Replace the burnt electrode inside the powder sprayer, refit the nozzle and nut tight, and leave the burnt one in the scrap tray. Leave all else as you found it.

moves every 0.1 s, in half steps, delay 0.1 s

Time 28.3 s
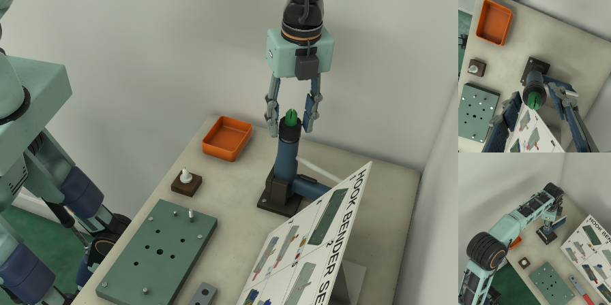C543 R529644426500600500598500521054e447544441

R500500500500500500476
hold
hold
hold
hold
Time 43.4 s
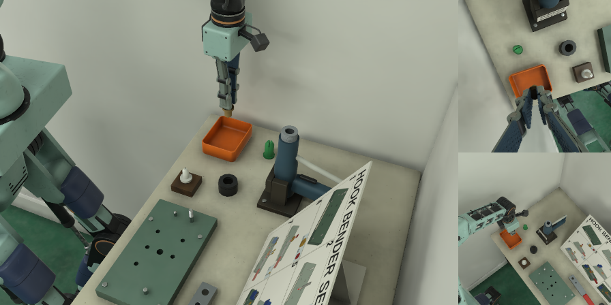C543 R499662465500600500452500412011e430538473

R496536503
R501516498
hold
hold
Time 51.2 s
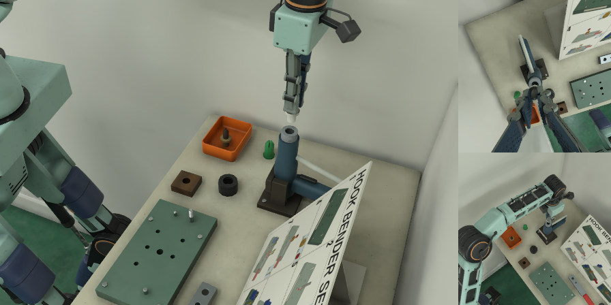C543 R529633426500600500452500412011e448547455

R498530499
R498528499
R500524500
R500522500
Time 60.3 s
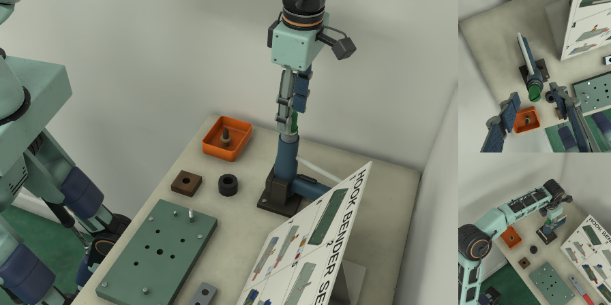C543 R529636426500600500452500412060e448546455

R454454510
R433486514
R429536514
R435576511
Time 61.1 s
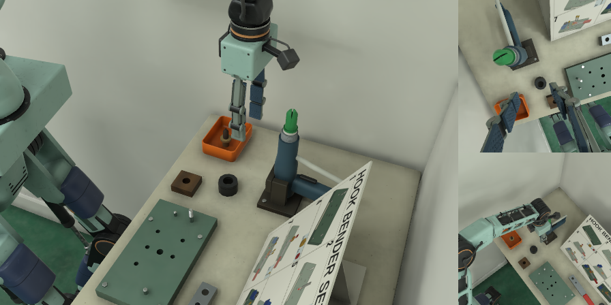C543 R507651430500600500452500412060e436537460

R464598508e527522505
R476588503
R488568501
R497542501
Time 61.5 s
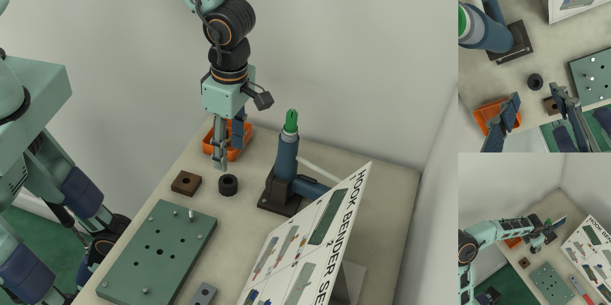C543 R500671431500600500452500412060e442542460

R499516502
hold
hold
hold
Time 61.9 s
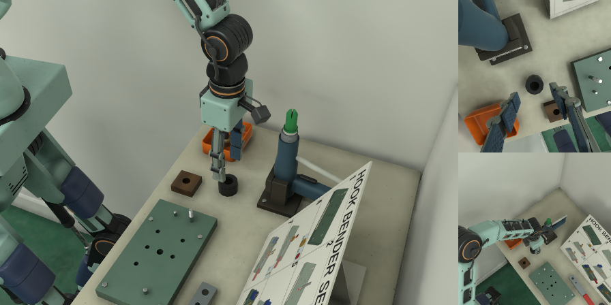C543 R499674431500600500452500412060e443543460

R503520499500494500500
R503540499500490500500
R501552498500488500500
R500552500500488500500
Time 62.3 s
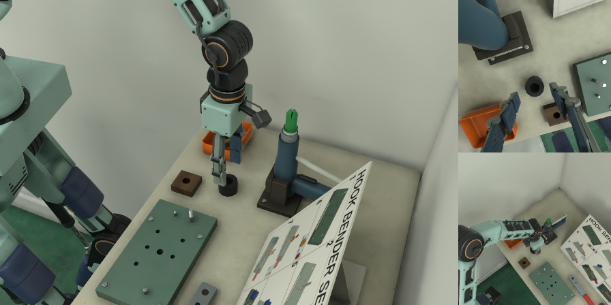C543 R500680431500600500457500410060e447546459

R500546500500492500500
R500534500
R500516500
hold
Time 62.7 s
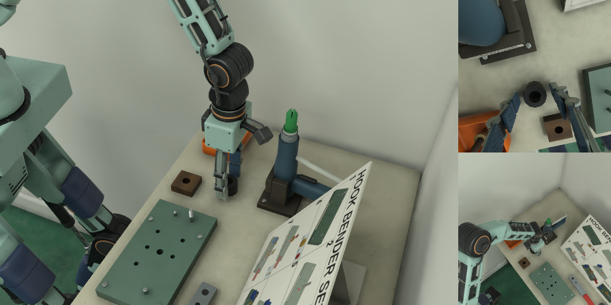C543 R500689431500600500461500408060e451550457

hold
hold
R500500500500500500470
hold
hold
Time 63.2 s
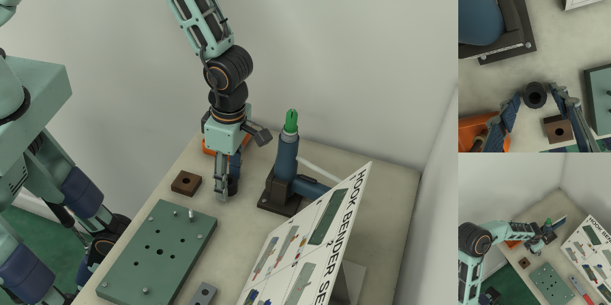C543 R500689431500600500461500408058e451550457

hold
hold
hold
hold
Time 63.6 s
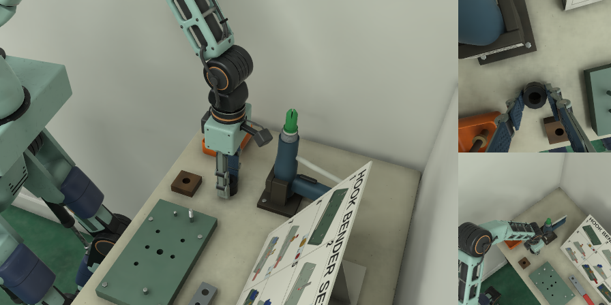C543 R500689431500600500461500408041e451550457

hold
R500488500500498500500
R500466500500494500500
R499444502500472500500
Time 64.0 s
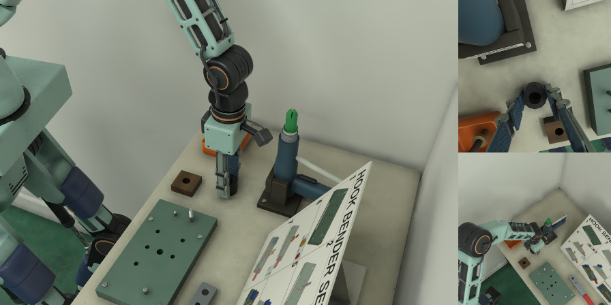C543 R500687431500600500462500407040e449548457

R499432502502440501500e463460489
R498426499501416503500
R500424500499408502500
R500426500500408500500
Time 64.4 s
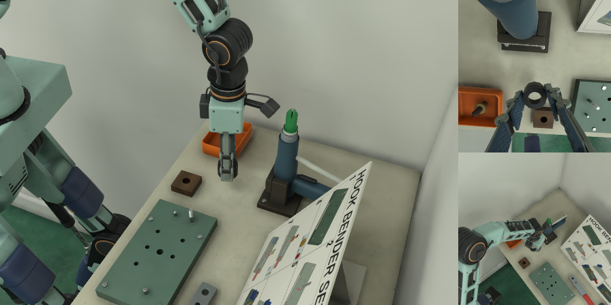C543 R500672431500600500509500400040e440539454

R500424500502408501500
R500422500501410503500
R503418499501410503500
R505420498502410501500
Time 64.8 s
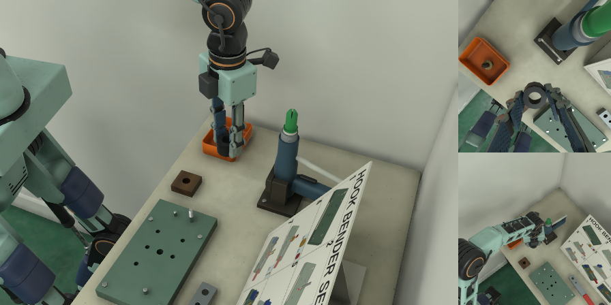C543 R500655431500600500571500429040e430531447

R511422497502410501500e470482484
R517428498500408500500
R524438497500406500500
R529450493502408501500
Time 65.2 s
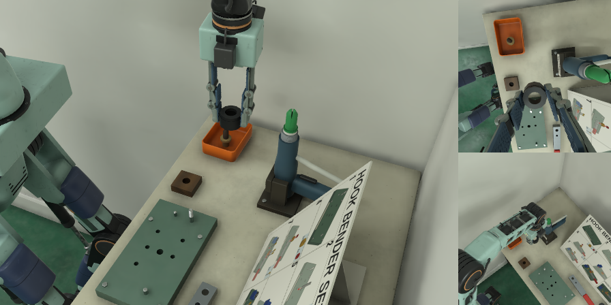C543 R503638431500600500600500490040e425528443

R536456492502410501500
R543464491500408500500
R552470491500406500500
R562480490502408501500
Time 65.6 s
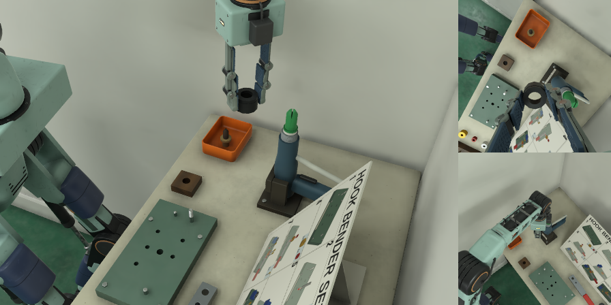C543 R511629429499600500583501556040e430531439

R571486486503408499500e553536481
R569494485501418498500
R558500490501432498500
R538502493501456498500e529524475
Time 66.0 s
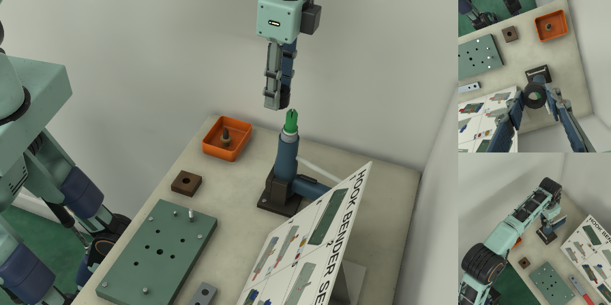C543 R525626426499600500533500594040e441539435

R518502496501482498500e509510482
R504498497499496497500e501500494
R499500502
hold
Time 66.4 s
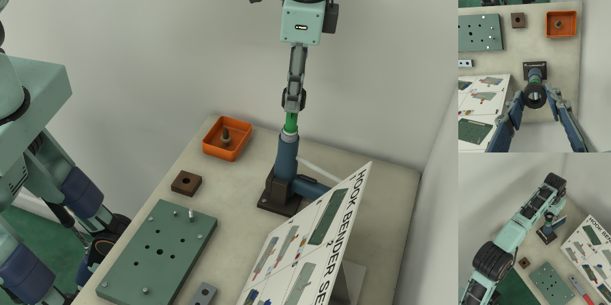C543 R529626426500600500520500598040e443540432

hold
R500520500
R500540500
R500554500
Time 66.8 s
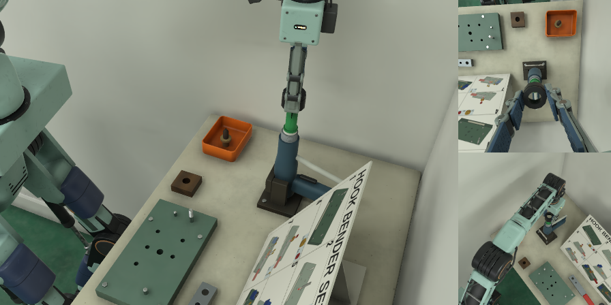C543 R529629426500600500520500598040e443541432

R498552499
R498544499e509510482
R500536500
R500532500500500500500
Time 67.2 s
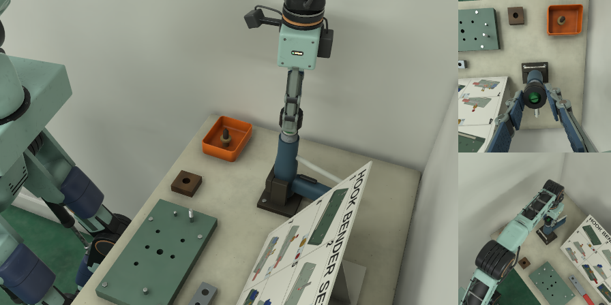C543 R529640426500600500520500598040e445543430

R499528502500502500500e507508490
R500516500500512500500e503506486
R500506500500528500500e501502494
R500506500500552500500
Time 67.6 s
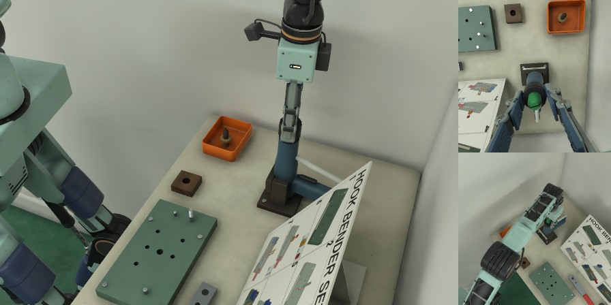C543 R529644426500600500527500596040e446544428

R500506500498572499500
R500506500497592501500
R498506499498608499500
R498506499498612499500
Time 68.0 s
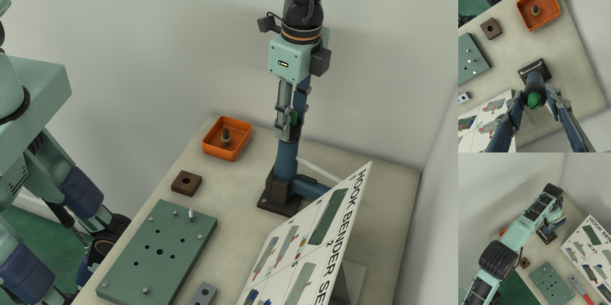C543 R529644426500600501574499567040e446544432

R498506499497614501500
R498506499497614501500
R498506499497614501500
R498506499497612501500e506504535
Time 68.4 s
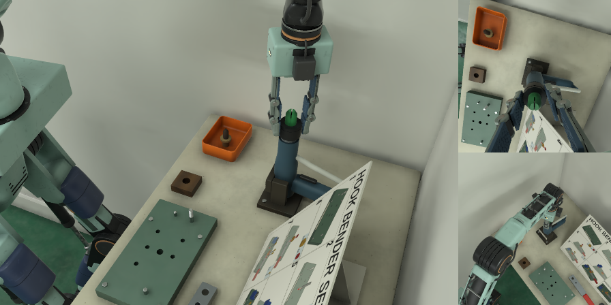C543 R529644426500600501599500489040e447544437

R496506498497612501500
R496506498497614501500
R496506498497612501500
R496506498497612501500
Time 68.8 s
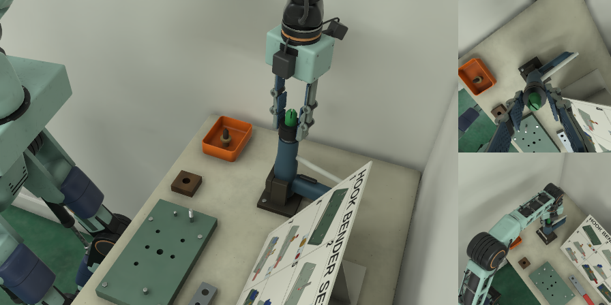C543 R529644426501600501559500419040e448544443

R496506498497612501500
R496506498497614501500e506510535
R496506498497614501500
R496506498497614501500
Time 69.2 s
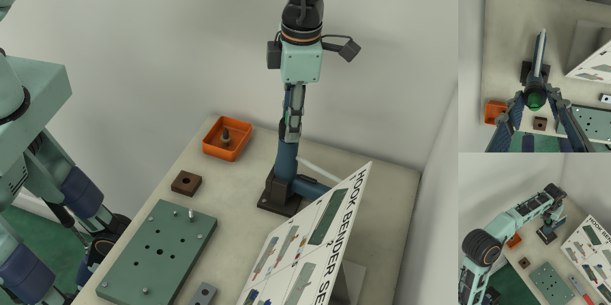C543 R529644426501600501481501402040e449546449

R496506498499612502500
R496506498499612502500
R496506498499614502500
R498506499499614502500e511518535
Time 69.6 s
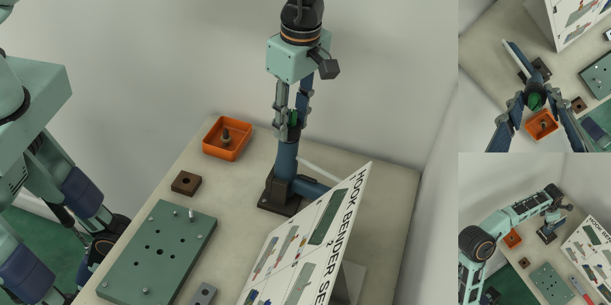C543 R529645425501600501414501448040e450548454

R498506499499614502500
R498506499499612502500
R498506499499612502500
R498506499499614502500
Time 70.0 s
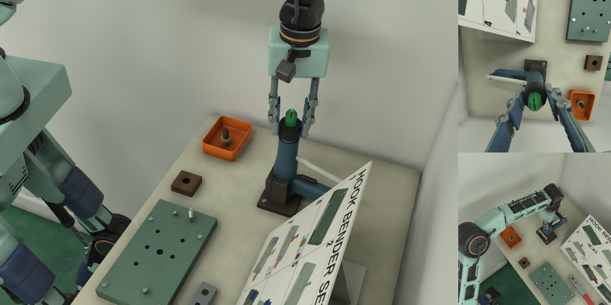C543 R529645425501600500404501529040e451551460

R498506499500612500500
R498506499500612500500e511526531
R498506499500614500500
R498506499500612500500e513532532
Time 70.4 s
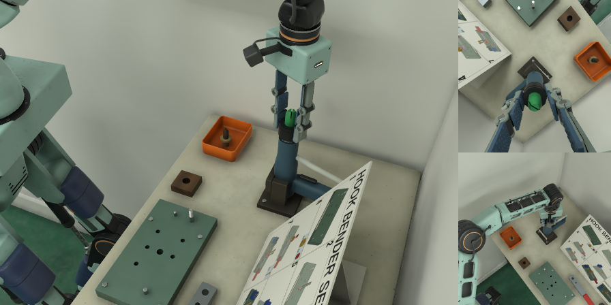C543 R528645425501600500457500590040e453555466

R500506500500610500500
R500504500500600500500
R499504497500584500500
R499504497500548500500e507516513
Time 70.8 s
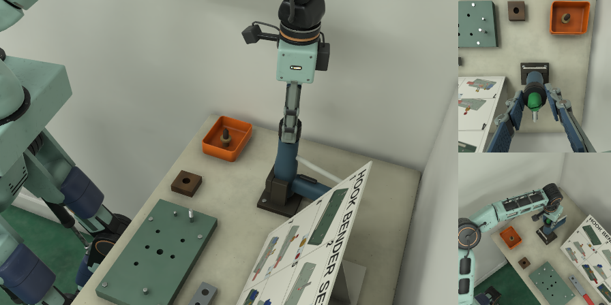C543 R528645425500600500531500595040e454560471

R499504497500518500500
hold
hold
R499504497500502500513
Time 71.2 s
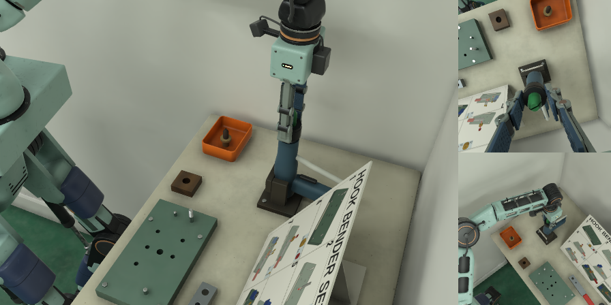C543 R528645425500600500544500590040e455562472

hold
R501502498500500500500
hold
R499500502500478500500
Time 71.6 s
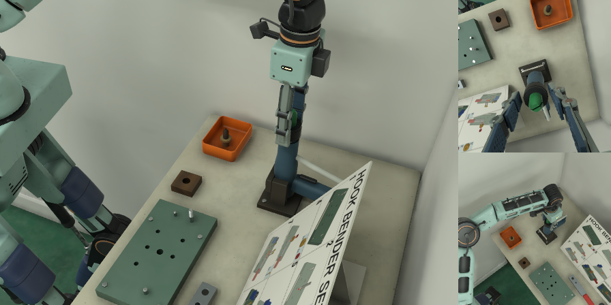C543 R528646425500600500545500589054e455562472

R500500500500442500500
R500498500500414500500
R501498498500396500500
R500500500500390500500e492480480
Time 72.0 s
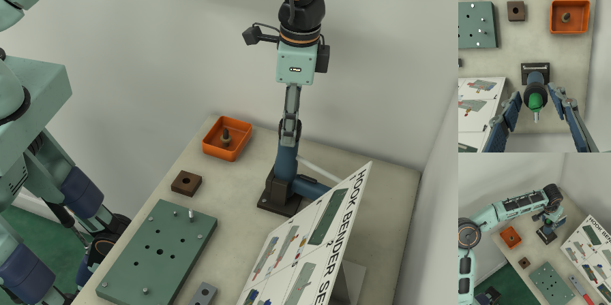C543 R528646425500600500499500600054e454558468

R500500500500386500500
R499500502501388503500
R500498500499390502500
R501500498500388500500
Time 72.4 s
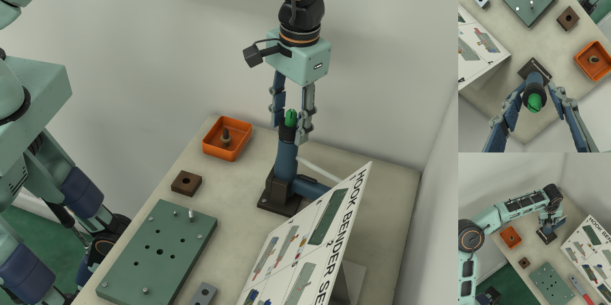C543 R528646425500600500425500566054e452553463

R500500500502388501500e494482477
R500500500502390501500
R501500503502388501500
R498500499500390500500
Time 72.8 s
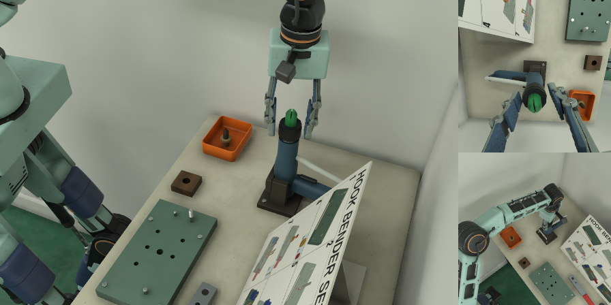C543 R528645425500600500401500489054e451550458

R500498500500388500500
R500500500502388501500e494492477
R500500500502388501500
R500500500500388500500
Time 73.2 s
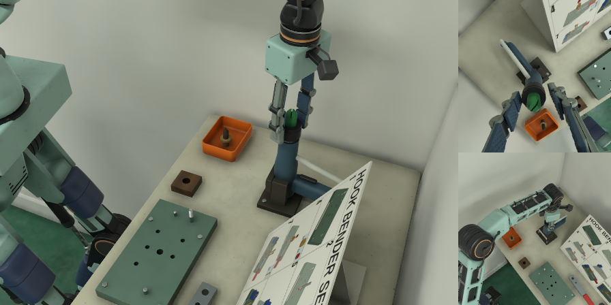C543 R528645425500600500442500419054e450547452

R500498500500390500500
R500500500501388503500
R500500500502390501500
R500500500502388501500
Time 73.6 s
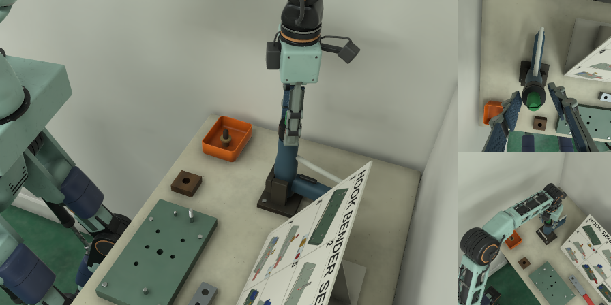C543 R529645426500600500521500402054e448545445

R500500500500388500500e497496480
R502500501500388500500
R499500502502388501500
R498500499502390501500
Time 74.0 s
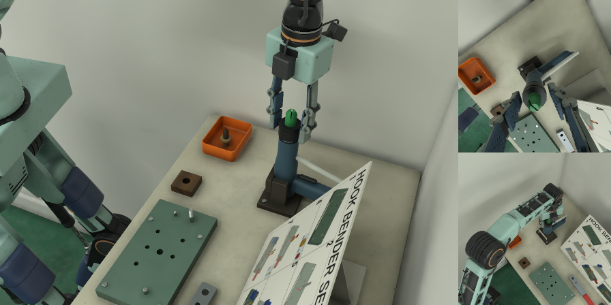C543 R529645426500600500587500450054e448544440

R500500500502388501500
R500500500500388500500
R500500500500390500500
R500500500502388501500e499500481
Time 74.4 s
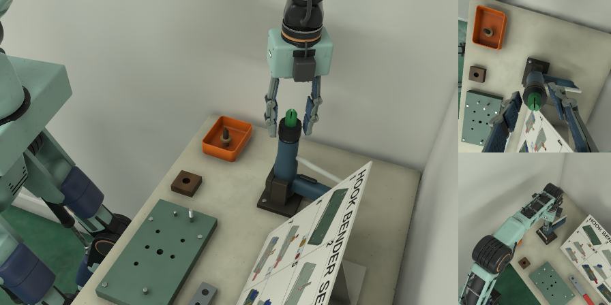C543 R529645426500600500595500531054e447544434

R500500500502390501500
R499500502502394501500
R500500500502400501500
R500500500500424500500
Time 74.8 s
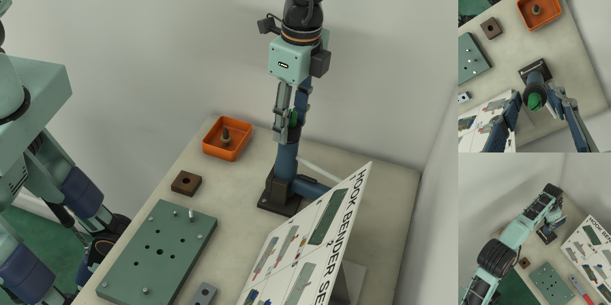C543 R529644426500600500544500590054e446544429

R500500500500464500500
hold
hold
hold
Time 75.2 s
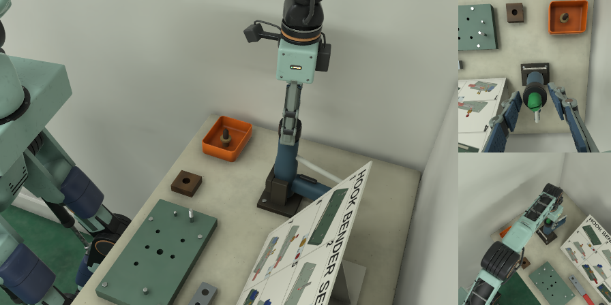C543 R529644426500600500520500598054e446544428

R500500500500500500476
hold
hold
hold
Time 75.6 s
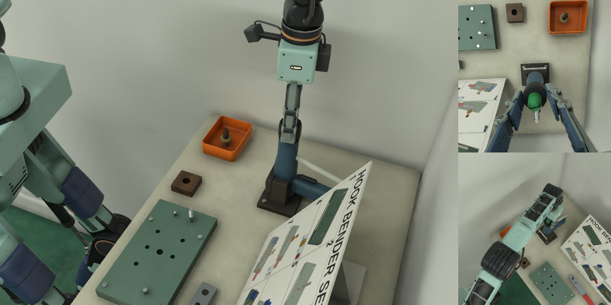C543 R529644426500600500520500598042e446544428

hold
hold
R500500500500522500500
R500502500500558500500
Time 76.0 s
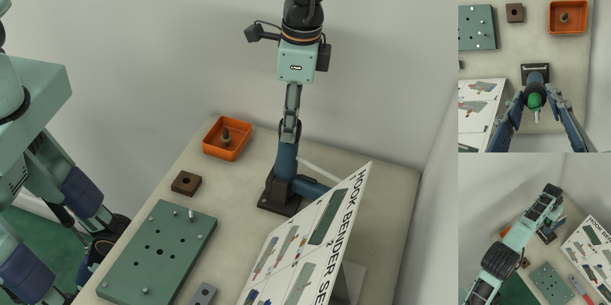C543 R529644426500600500526500597042e446544429

R500502500498588499500
R500502500498604499500
R501502498498610499500
R499502497498612499500e504500531
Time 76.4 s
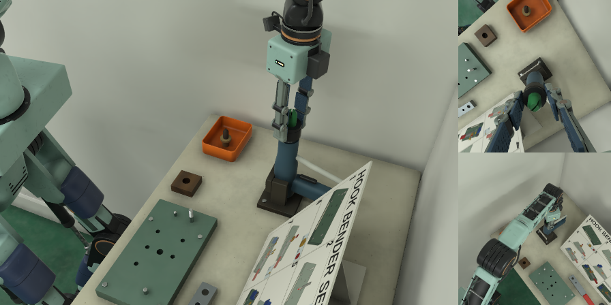C543 R529644426500600500583500555041e447544433

R499502497498612499500
R499502497497612501500
R499502497497610501500
R497502496497614501500
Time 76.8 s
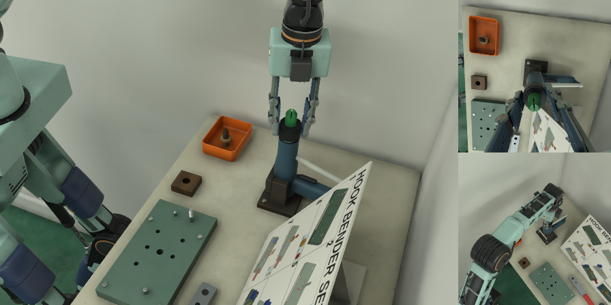C543 R529645426500600501597500475041e448544439

R497502496497612501500
R496502498497610501500e503504533
R496502498497612501500
R496502498497614501500
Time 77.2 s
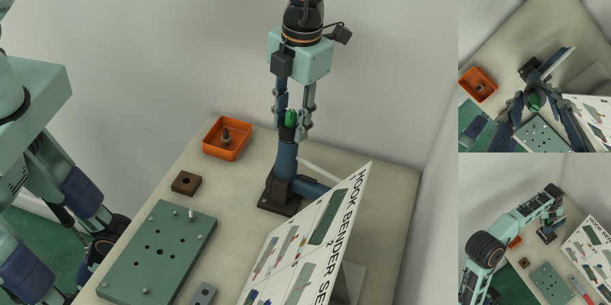C543 R529645426500600501547501411041e448545445

R496502498497612501500
R496502498497612501500
R496502498497612501500
R496502498497612501500e505512537
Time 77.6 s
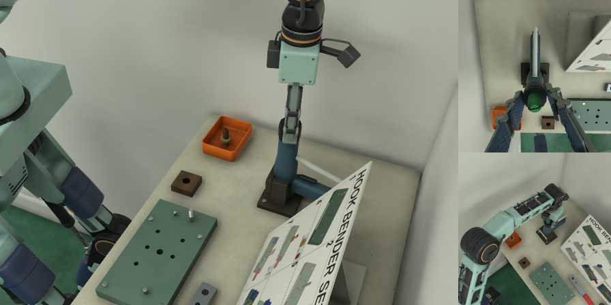C543 R529645426501600501465501406041e449546450

R496502500497612501500
R496502500497614501500
R496500500499612502500
R497500501499612502500
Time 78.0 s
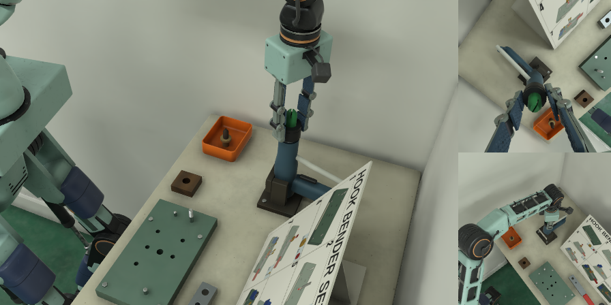C543 R529645425501600501407501463041e450549456

R497500501499610502500
R497500501499610502500e511522531
R498500499499612502500
R498500499499612502500
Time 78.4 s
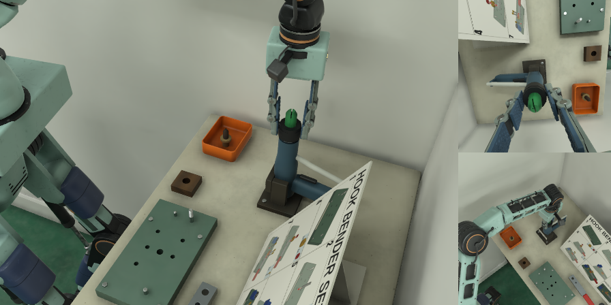C543 R528645425501600500410501544041e452552462

R500500500499610502500
R500500500500612500500
R500500500500612500500e511526526
R500500500500612500500
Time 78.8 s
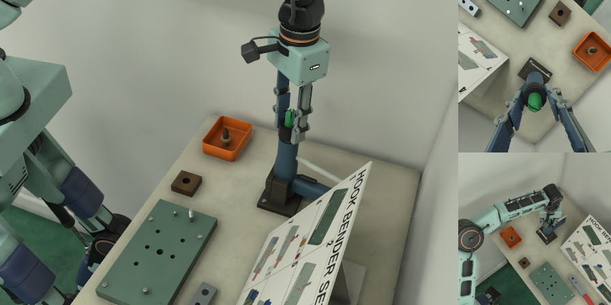C543 R528646425500600500472500596041e453557468

R500500500500608500500
R501500498500600500500
R501500498500574500500
R499500497500536500500
